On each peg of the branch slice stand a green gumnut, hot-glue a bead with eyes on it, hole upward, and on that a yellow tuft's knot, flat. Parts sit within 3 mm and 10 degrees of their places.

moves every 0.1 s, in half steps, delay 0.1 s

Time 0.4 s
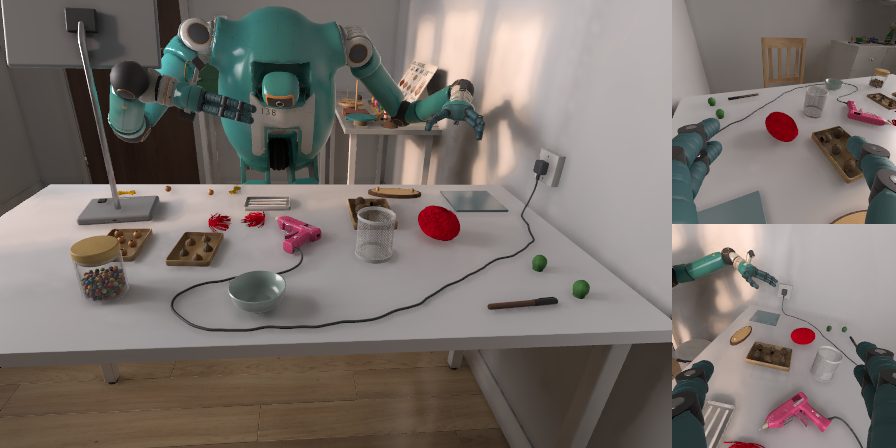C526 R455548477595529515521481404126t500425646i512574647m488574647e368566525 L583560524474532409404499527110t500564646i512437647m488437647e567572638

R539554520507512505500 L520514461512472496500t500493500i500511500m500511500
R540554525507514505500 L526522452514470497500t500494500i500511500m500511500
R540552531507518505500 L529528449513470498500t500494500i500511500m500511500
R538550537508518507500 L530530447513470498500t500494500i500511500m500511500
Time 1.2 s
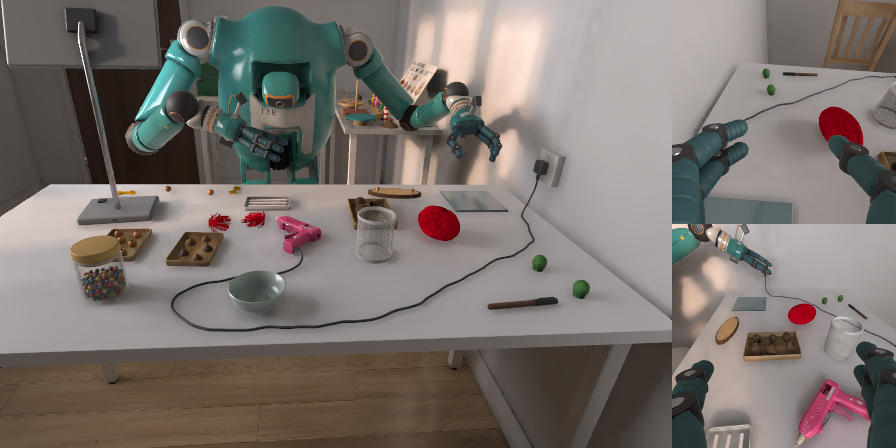C526 R470568490593537496499493400126t500425646i512574647m488574647e368578539 L595572504511550414401499486071t500549646i512460647m488460647e572573622

R503518550510518508500 L518522468514474503500t500491500i500505500m500505500e497512444
R499510540509514505500 L509514480510480501500t500491500i500504500m500504500
R498506525505508504500 L504506489506488500500t500489500
Lt500496499i500506499m500506499
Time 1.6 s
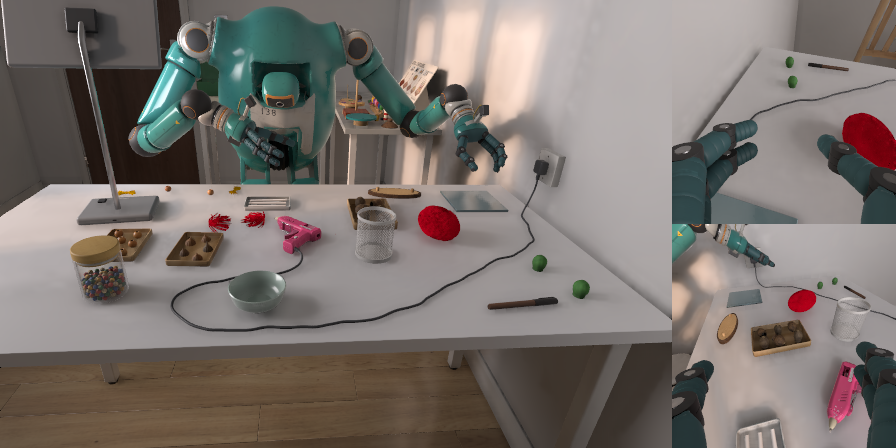C526 R470572500590542488486500401126t500425646i512574647m488574647e365581547 L599576498525557422405500470053t500538646i512468647m488468647e571576610

Lt500485496i500514497m500514497
Lt500496499i500503499m500503499
L500500500t500498500i500497500m500497500
B501502498
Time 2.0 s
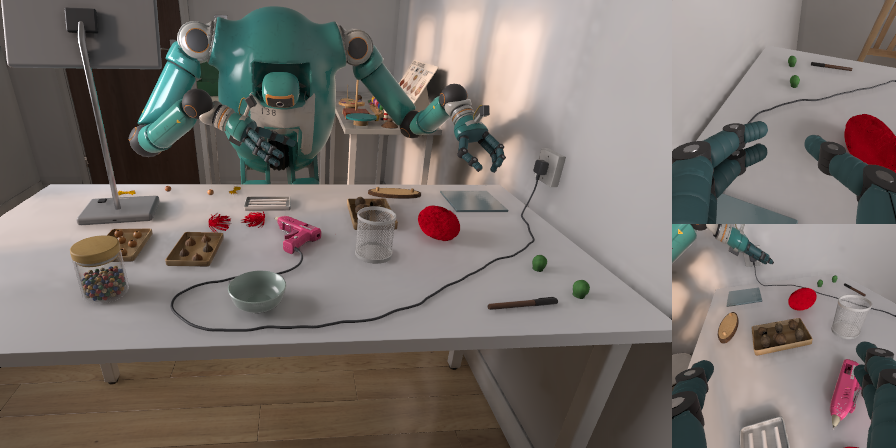C526 R470572501590542487486500401126t500425646i512574647m488574647e365582548 L599576497526557422405500469034t500528644i512476645m488476645e571576609

Li500495501m500495501 B504508492
B507515485
B511522478
B514527472
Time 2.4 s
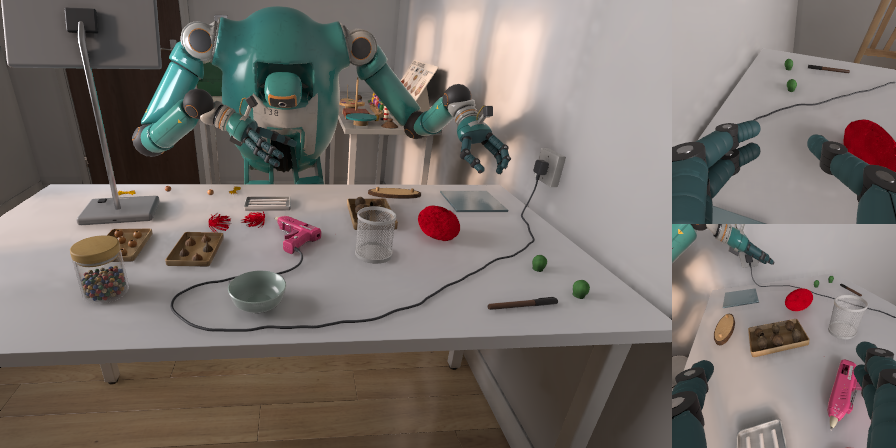C526 R471572499589542485483500401126t500425646i512574647m488574647e367582549 L600575492523557421404500472043t500530645i512470646m488470646e575576605

B516530468
B517532467
B517532467
B516530469
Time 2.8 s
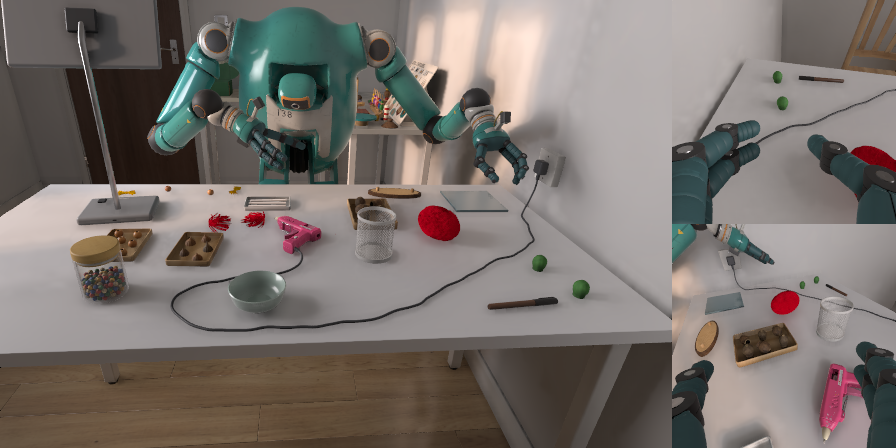C526 R476572494587542476474500404126t500425646i512574647m488574647e376582554 L603576474516557420402500481043t500530645i512470646m488470646e588576590

B513526473
B510520478
B507514485
B504507493
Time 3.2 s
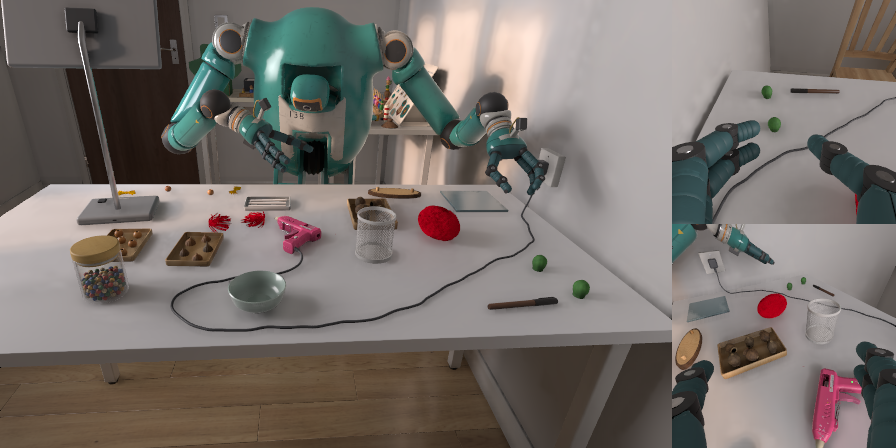C526 R479572489585542469466500406126t500425646i512574647m488574647e386582557 L605576459509558419401500489043t500530645i512470646m488470646e600576574

hold
hold
hold
hold
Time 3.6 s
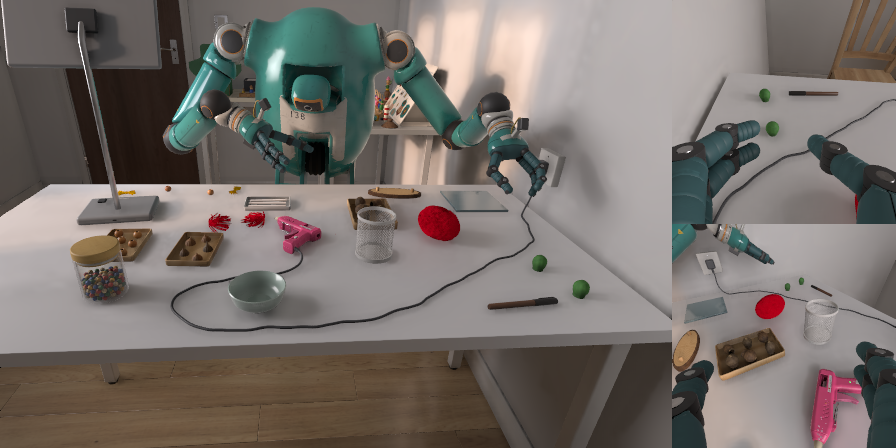C526 R479572489585542469466500406126t500425646i512574647m488574647e386582557 L604576459509557419401500489043t500530645i512470646m488470646e601576573

hold
hold
hold
L505508493504504499500
L510520484509508499500
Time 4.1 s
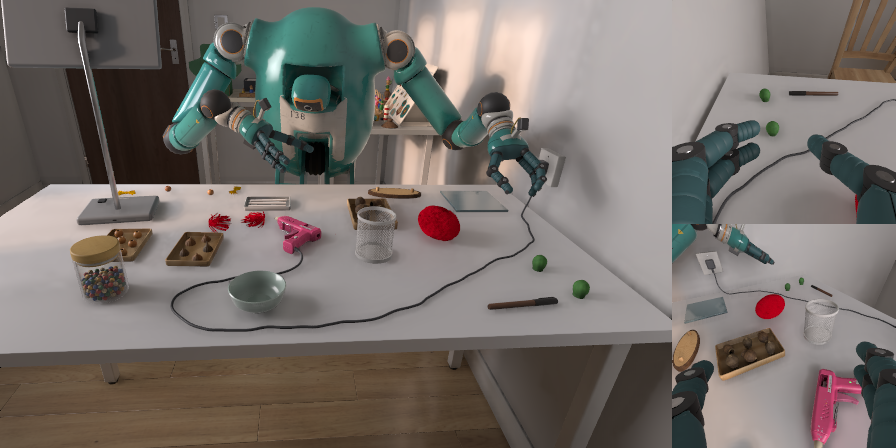C526 R479572489585542469466500406126t500425646i512574647m488574647e386582557 L604576458508558419401500490043t500530645i512470646m488470646e601575573

L516536472516512497500
L521550465518514496500
L520560461518516496500
L520566461518516496500e500484451
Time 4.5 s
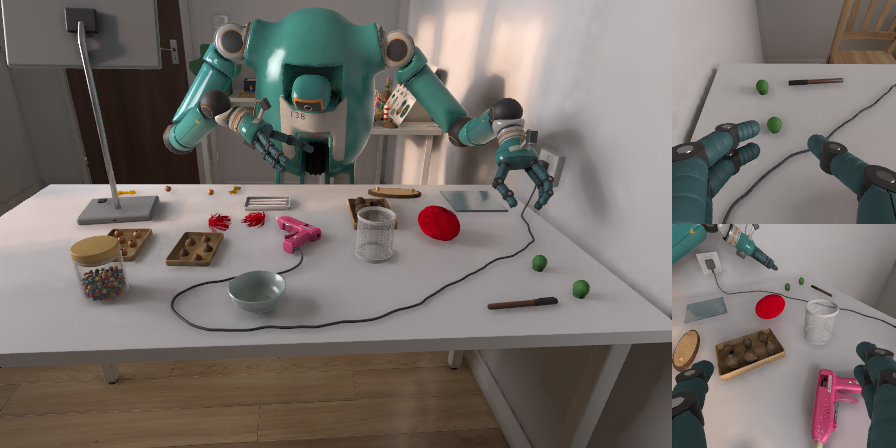C526 R479572489585542469466500406126t500425646i512574647m488574647e386582557 L608583453503565424400503498043t500530645i512470646m488470646e604572568

L517554466516512497500
L509540476511508498500
L505520487505504498500
hold
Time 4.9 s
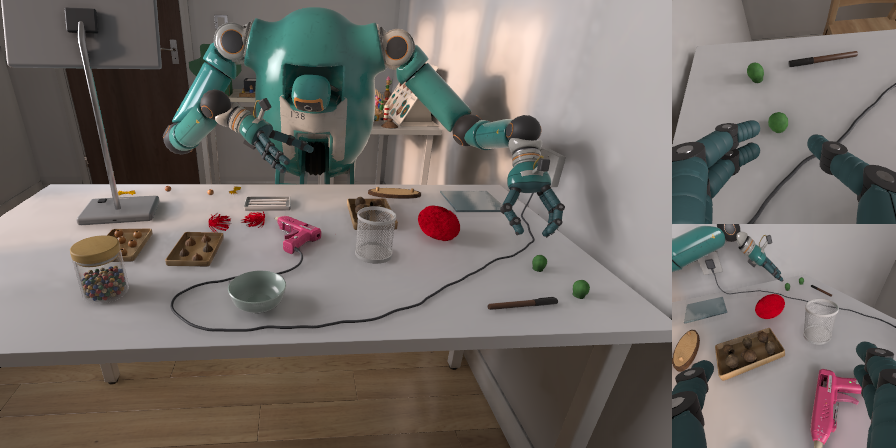C526 R479572489585542469466500406126t500425646i512574647m488574647e386582557 L611596446498574433400505508043t500530645i512470646m488470646e604568558

hold
hold
L502504494
L503512486
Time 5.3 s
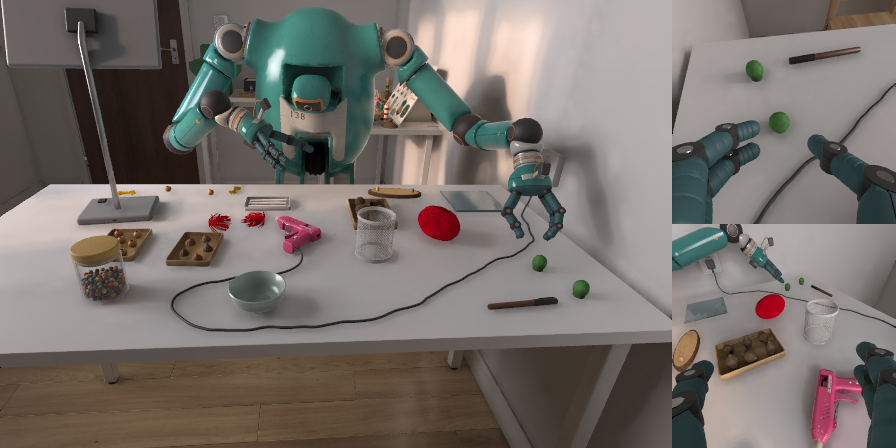C526 R479572489585542469466500406126t500425646i512574647m488574647e386582557 L611596445498574433400505508043t500530645i512470646m488470646e604568558

L504520476
L504526472
L502530471
L501532475
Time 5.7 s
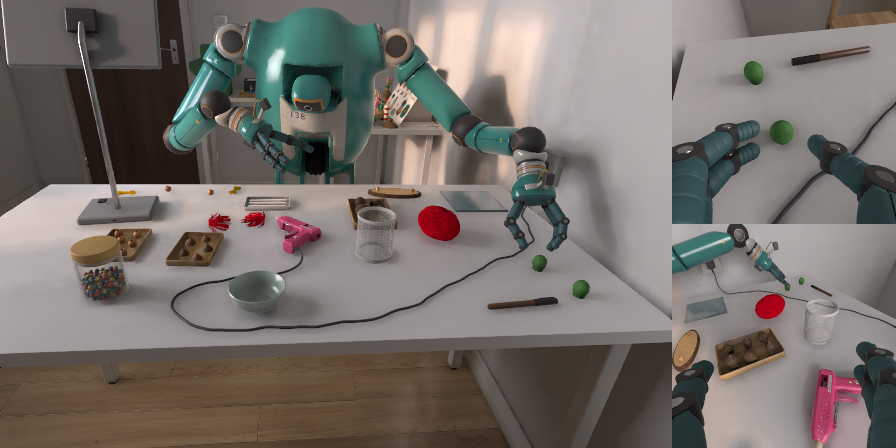C526 R479572489585542469466500406126t500425646i512574647m488574647e386582557 L612601440498574433400505508043t500530645i512470646m488470646e602568553

L501528479
L499518485
L498510493
hold
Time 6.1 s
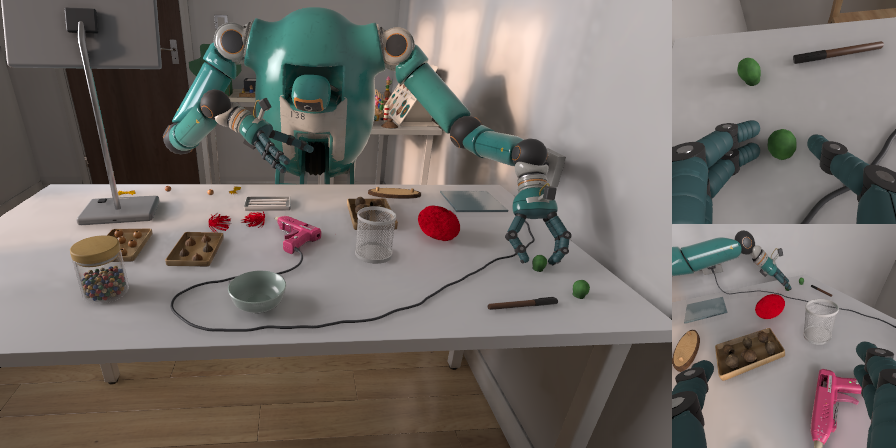C526 R479572489585542469466500406126t500425646i512574647m488574647e386582557 L612606436498574433400505508043t500530645i512470646m488470646e599568549

hold
hold
L500502500
L503504499
L500508500
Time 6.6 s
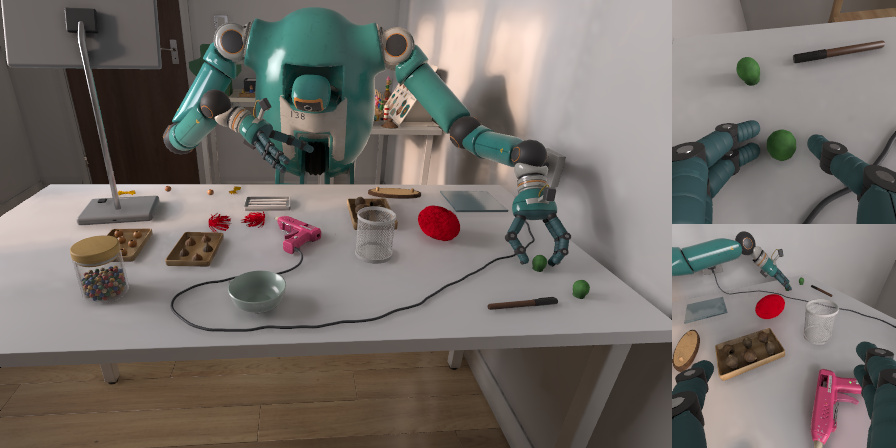C526 R479572489585542469466500406126t500425646i512574647m488574647e386582557 L612606436498574433400505508043t500530645i512470646m488470646e599568549

L500508500
L500510500
L500508500
L500510500
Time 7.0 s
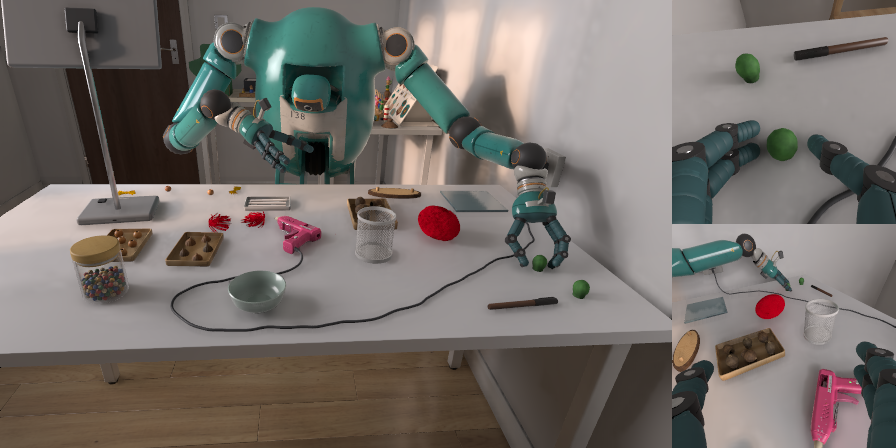C526 R479572489585542469466500406126t500425646i512574647m488574647e386582557 L612608436499574433400505508043t500530645i512470646m488470646e599569549

L500500500
hold
hold
hold
hold
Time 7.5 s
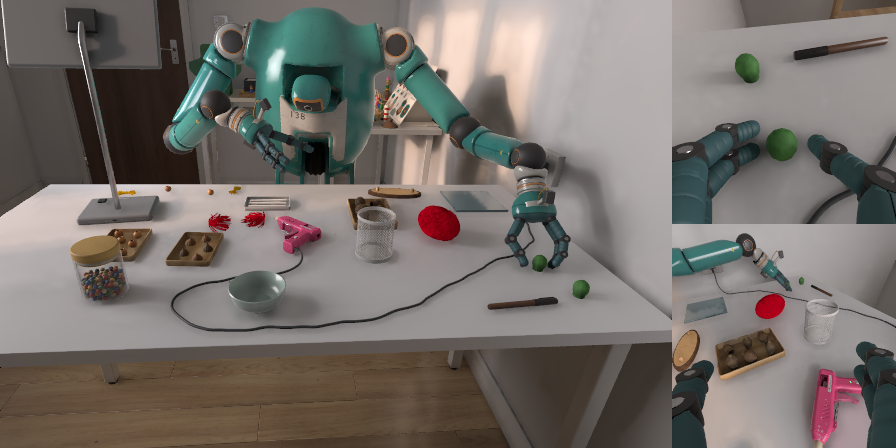C526 R479572489585542469466500406126t500425646i512574647m488574647e386582557 L612608436499574433400505508043t500530645i512470646m488470646e599568549

hold
Lt500496500i500505500m500505500
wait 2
Lt500496500i500505500m500505500
Lt500496500i500505500m500505500
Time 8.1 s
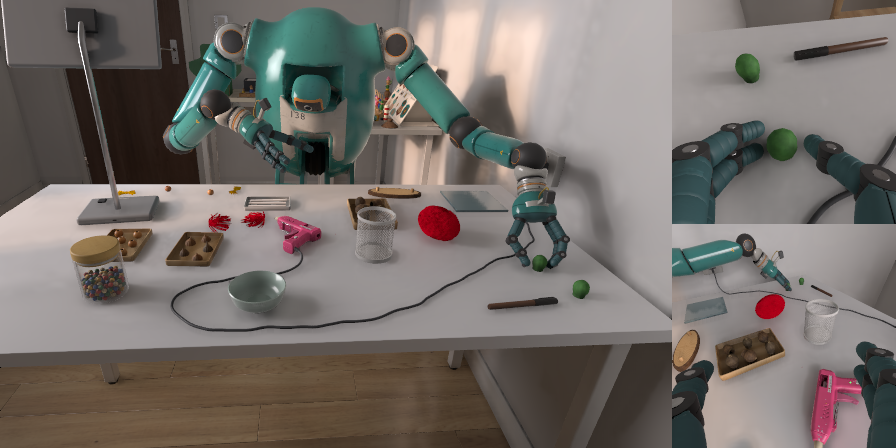C526 R479572489585542469466500406126t500425646i512574647m488574647e386582557 L612608436499574433400505508035t500527645i512475646m488474646e599568549

hold
Lt500496500i500505500m500505500
Lt500496500i500505500m500505500
Li500505500
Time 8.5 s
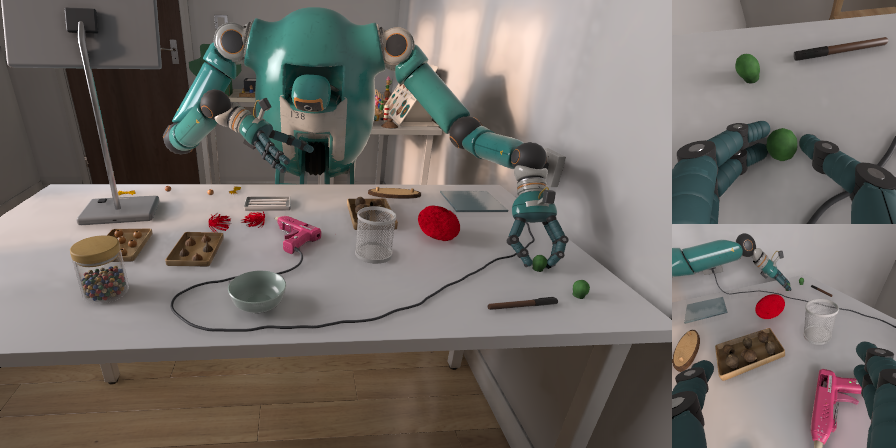C526 R479572489585542469466500406126t500425646i512574647m488574647e386582557 L612608436499574433400505508026t500522645i512480646m488478646e599568549

Lt500496500i500505500m500505500
Lt500501500i500505500m500505500
Li500499500m500502500
Lt500497499i500502499m500502499
Lt500492498i500503498m500503498
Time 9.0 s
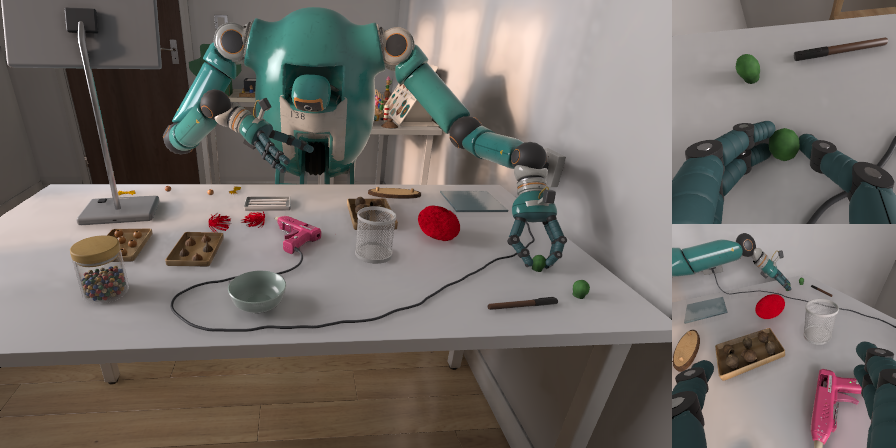C526 R479572489585542469466500406126t500425646i512574647m488574647e386582557 L612607436499574433400505508022t500522645i512484647m488481647e599568549

Lt500490497i500507498m500505498
Lm500506498
L499498502
L500492500
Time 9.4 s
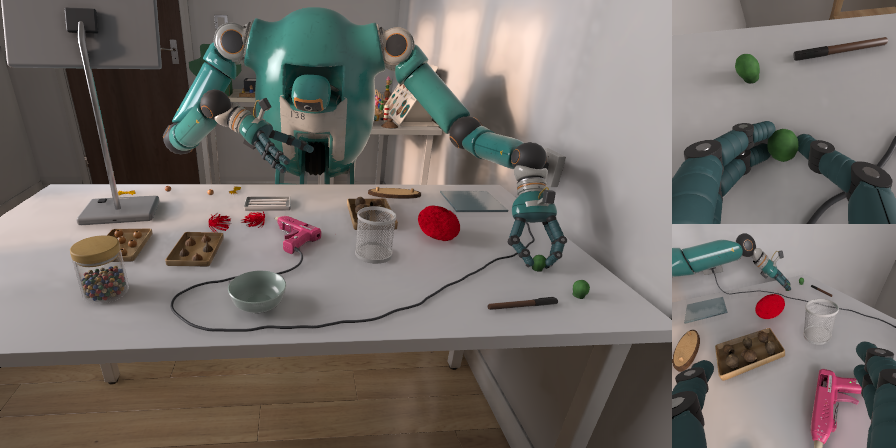C526 R479572489585542469466500406126t500425646i512574647m488574647e386582557 L612608436498574433400505508019t500519645i512484647m488481646e599568549

L502482501t500495499i500504499m500504499
L501472498
L500466500
L498462499
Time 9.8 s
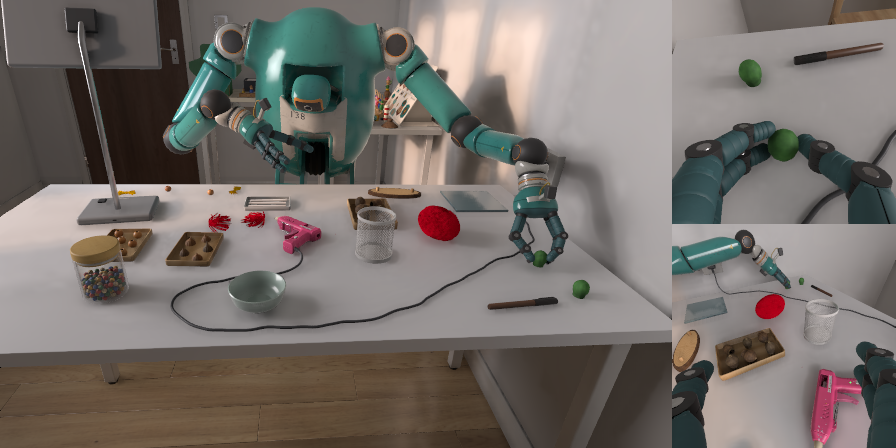C526 R479572489585542469466500406126t500425646i512574647m488574647e386582557 L612604436499574433400505508020t500519645i512484647m488481646e600567549

L501466498
L501474498
L500484500
hold
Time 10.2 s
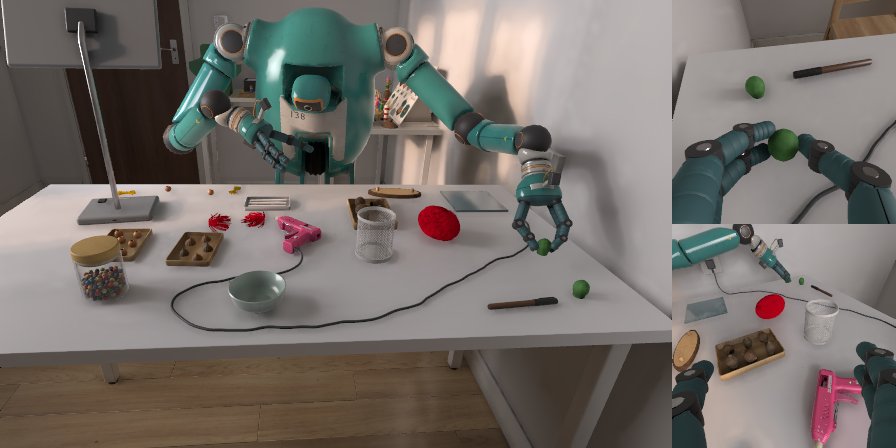C526 R479572489585542469466500406126t500425646i512574647m488574647e386582557 L612597436498574433400505508020t500519645i512484647m488481646e602565549

hold
hold
hold
L498496506498506499500
L493492514494516500500
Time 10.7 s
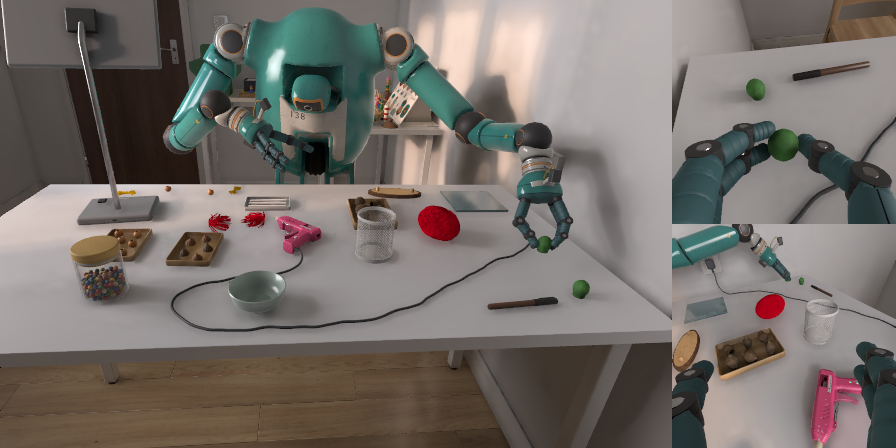C526 R479572489585542469466500406126t500425646i512574647m488574647e386582557 L612596436498574433400505509020t500519645i512484647m488481646e602565549

L489488526489526502500e511510536
L482486538486532503500
L473488552488534504500
L467488563490536505500
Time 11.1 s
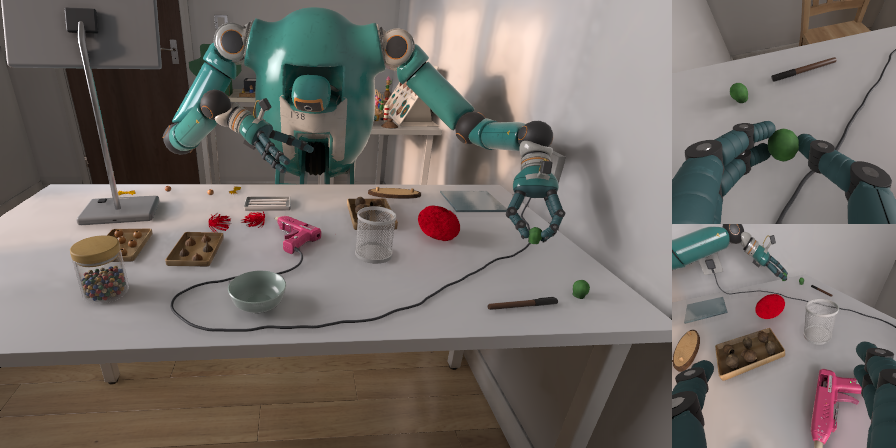C526 R479572489585542469466500406126t500425646i512574647m488574647e386582557 L608594443483568429404506528020t500519645i512484647m488481646e605566556

L461492573492538506500t500494498i500505498
L457492580492538504500t500493497i500506498m500505499e507510564
L453494585494536504500t500492497m500506499
L449496588496536505500i500506498
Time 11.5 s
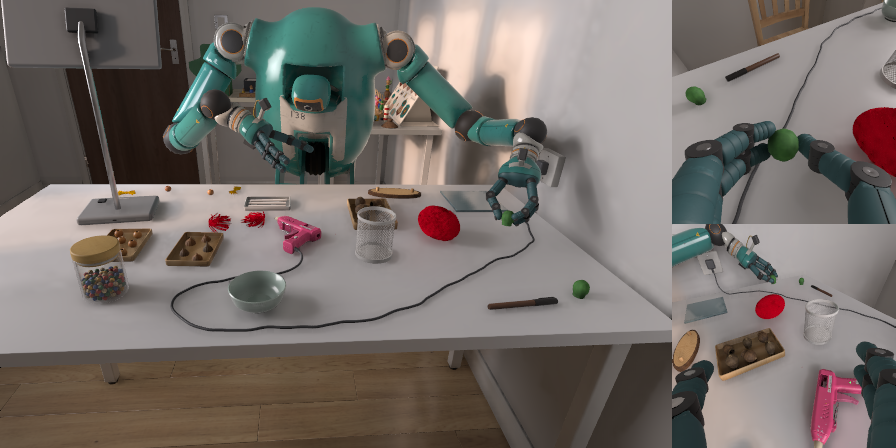C526 R479572489585542469466500406126t500425646i512574647m488574647e386582557 L599591459462563432415506553019t500519645i512484647m488481646e608568570

L446500591497536503500
L446500591497534503500m500506498
L446500591499534502500e496506558
L444502591501534503500
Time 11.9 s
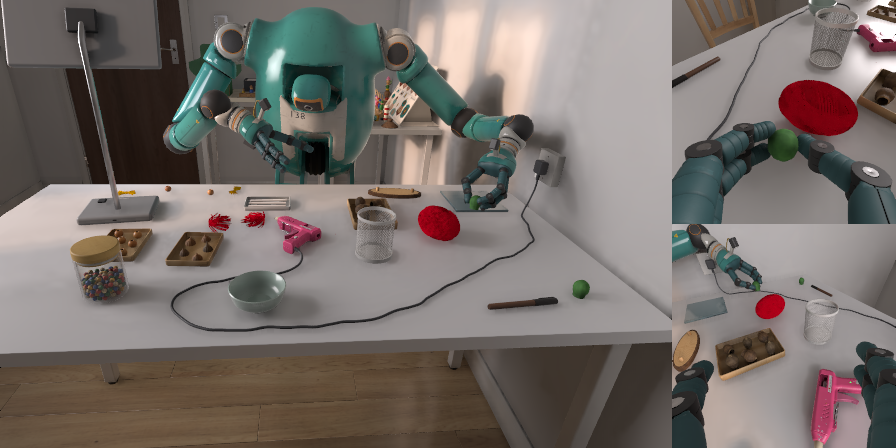C526 R479572489585542469466500406126t500425646i512574647m488574647e386582557 L585591482443561444434506575019t500519645i512484647m488481647e608569588

L444502591502534501500
L444502591500534500500
L444504591500532500500
L442506590503532499500
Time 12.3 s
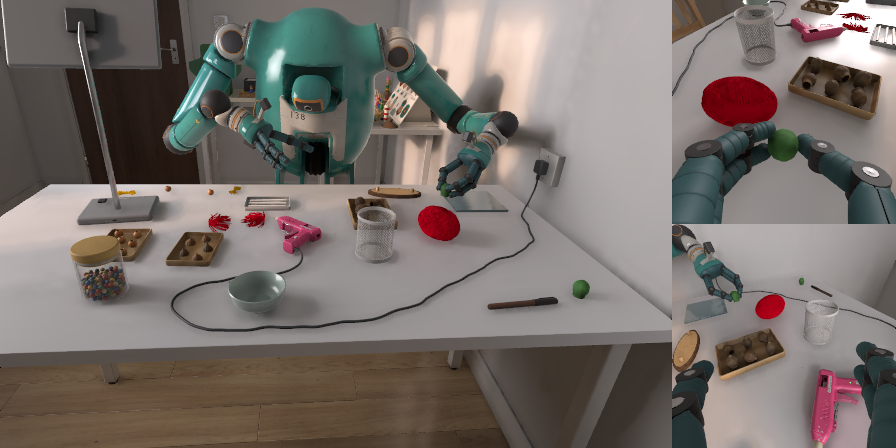C526 R479572489585542469466500406126t500425646i512574647m488574647e386582557 L573592502432561460454506588019t500519645i512484647m488481647e608568600

L443506588503534497500
L443508588502534494500
L443510584503534492500t500493498m500505499
L442512579503536491500t500495498i500504498m500504499e499490521
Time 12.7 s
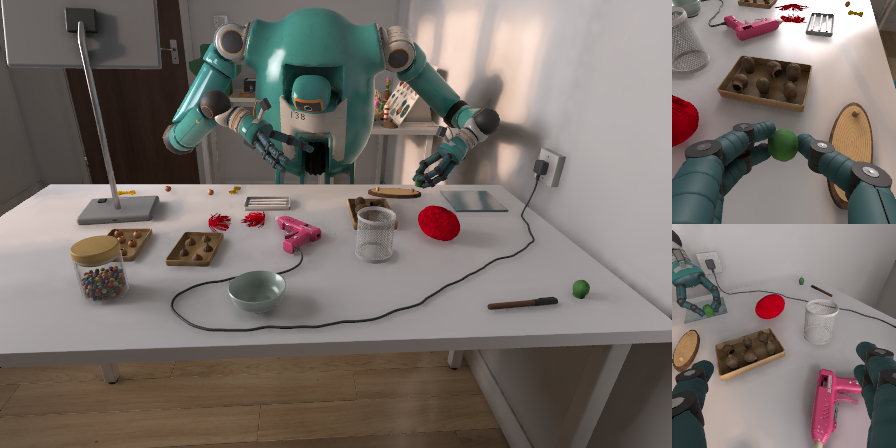C526 R479572489585542469466500406126t500425646i512574647m488574647e386582557 L560594522427565479477506597019t500519645i512484647m488481647e607565608

L448514568503536486500e504492508
L455514554501532485500
L466514535503526486500i500504499
L479510518501518490500
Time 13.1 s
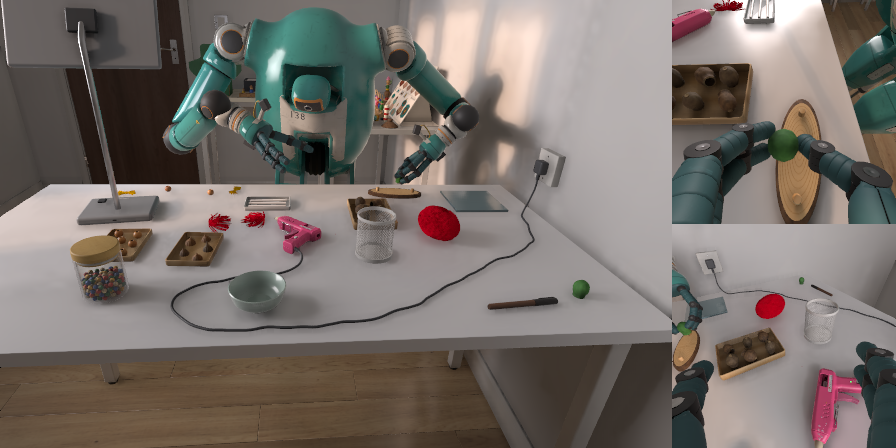C526 R479572489585542469466500406126t500425646i512574647m488574647e386582557 L551597534430571495499506600020t500519645i512484646m488481647e608564609

L491504507500510494500
hold
L500500500
hold
L497500501
L491500501
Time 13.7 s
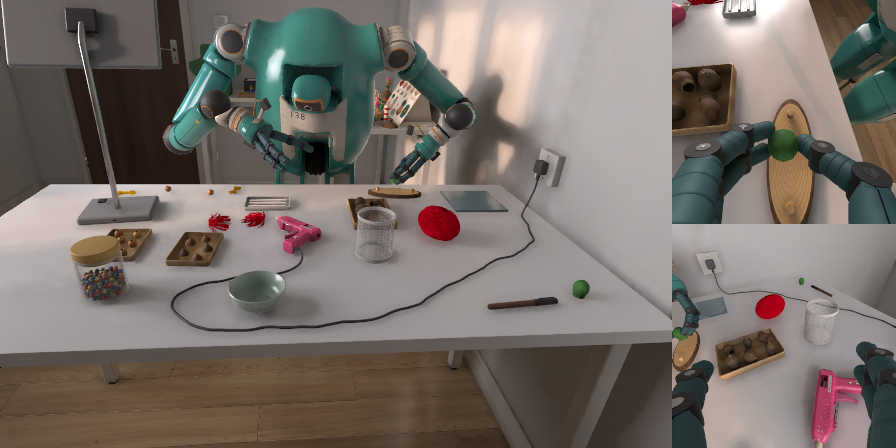C526 R479572489585542469466500406126t500425646i512574647m488574647e386582557 L549598535433574500506506600020t500519645i512484646m488481647e609563607

L482502502
L473504505
L466506507
L463508508
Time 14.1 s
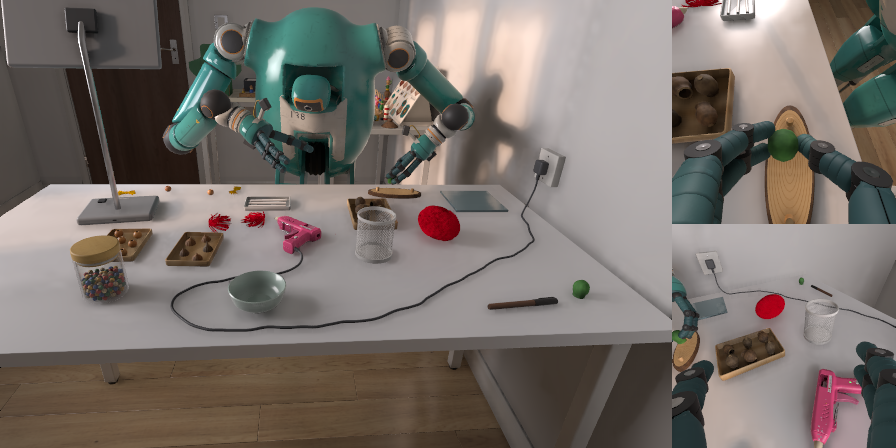C526 R479572489585542469466500406126t500425646i512574647m488574647e386582557 L544598536433574500506505600020t500519645i512484646m488481647e608565606

L465510509
L473512505
L480510503
L489504502
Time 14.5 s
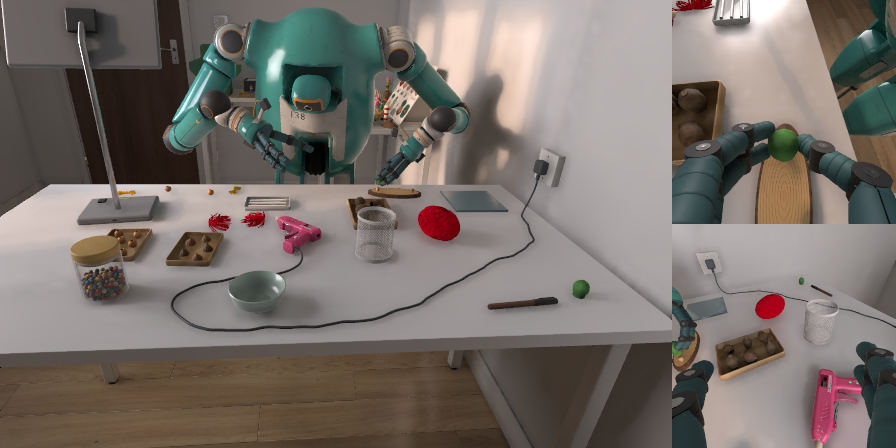C526 R479572489585542469466500406126t500425646i512574647m488574647e386582557 L538600537433574500506505600020t500519645i512484646m488481647e606567606

hold
hold
hold
L502504501
L502508501
